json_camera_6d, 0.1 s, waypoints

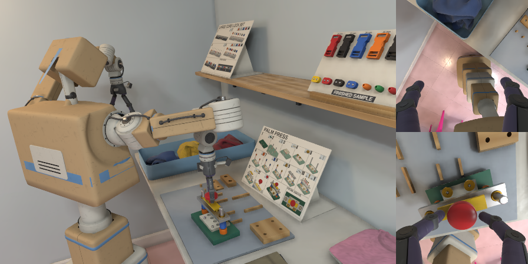R 49 236 1171, 10 95 31, 7 30 -95, 57, tips 0 -37 146, 0 37 146. L -367 -88 1504, 10 95 30, 83 9 -55, 126, tips 0 75 146, 0 -74 147. Base. Camera 1497, -10 -95 -30
{"right": {"position": [0.049, 0.236, 1.171], "rotation": [0.993, -0.115, 0.037, 0.070, 0.299, -0.952], "gripper": 0.057, "thumb": [0.000, -0.037, 0.146], "index": [0.000, 0.037, 0.146]}, "left": {"position": [-0.367, -0.088, 1.504], "rotation": [0.544, -0.307, 0.781, 0.833, 0.088, -0.546], "gripper": 0.126, "thumb": [0.000, 0.075, 0.146], "index": [0.000, -0.074, 0.147]}, "base": [0.000, 0.000, 0.000]}

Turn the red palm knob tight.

{"right": {"position": [0.050, 0.236, 1.171], "rotation": [0.554, -0.308, 0.774, 0.827, 0.097, -0.553], "gripper": 0.057, "thumb": [0.000, -0.038, 0.146], "index": [0.000, 0.038, 0.146]}, "left": {"position": [-0.367, -0.088, 1.505], "rotation": [0.544, -0.308, 0.780, 0.833, 0.087, -0.547], "gripper": 0.126, "thumb": [0.000, 0.075, 0.146], "index": [0.000, -0.074, 0.147]}, "base": [0.000, -0.001, -0.001]}
